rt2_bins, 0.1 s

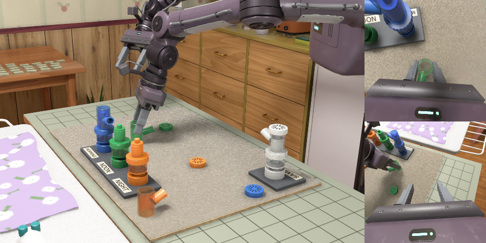R 649 -231 1024, 44 55 -71, 78 -63 0, 58. L 637 -12 910, 34 4 -94, 13 -99 0, 33. Base. Camera 689 1191 1371, -14 -93 -35, -99 14 1

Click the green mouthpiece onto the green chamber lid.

0 128 128 128 128 128 128 121 129 130 135 128 128 124 197 128 128 128
